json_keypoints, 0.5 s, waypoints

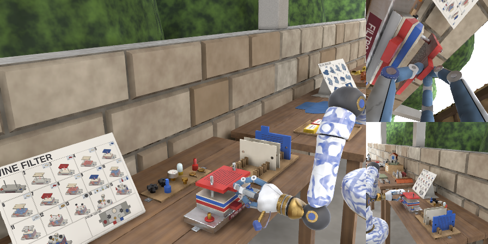R 440 440 118, 100 -3 5, -5 13 99, 4, tips 0 -15 145, 2 6 145, -7 5 143. Base. Camera -88 1308 630, 62 -73 -28, -77 -64 -5
{"arm": {"points": [320.3, 443.8, 111.7, 440.6, 438.1, 105.9, 439.5, 441.3, 130.1], "thumb": [0.0, -15.1, 144.9], "index": [1.9, 6.3, 144.6], "middle": [-7.1, 5.5, 142.8]}, "base": [0.0, 0.0, 0.000]}

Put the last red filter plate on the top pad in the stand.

{"arm": {"points": [319.5, 444.1, 88.8, 440.3, 436.0, 61.1, 438.4, 444.2, 124.8], "thumb": [0.0, 20.5, 118.2], "index": [-33.9, -19.6, 97.8], "middle": [26.9, -16.0, 105.2]}, "base": [0.0, 0.1, 0.000]}
